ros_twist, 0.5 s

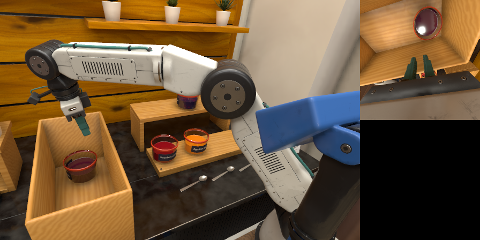R 672 478 233, 5 -22 -97, 100 2 4, 18. Camera 64 482 586, 77 -42 -48, -45 -89 7

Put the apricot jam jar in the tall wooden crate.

twist: {linear: {x: -0.017, y: -0.223, z: 0.045}, angular: {x: 0.00, y: 0.02, z: -0.02}}
gripper: {position: 0.023}
